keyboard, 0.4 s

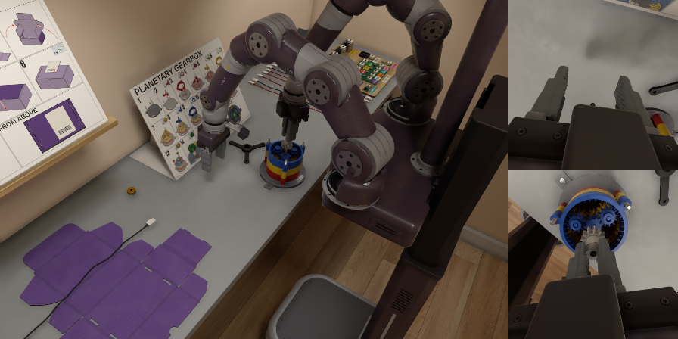R 162 795 1034, 0 100 -1, -43 1 91, 15. L -56 868 983, -1 100 1, 50 0 86, 61. Base. Camera 948, 5 67 74, 100 -7 0

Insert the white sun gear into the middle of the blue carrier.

R> a1 f22 x7
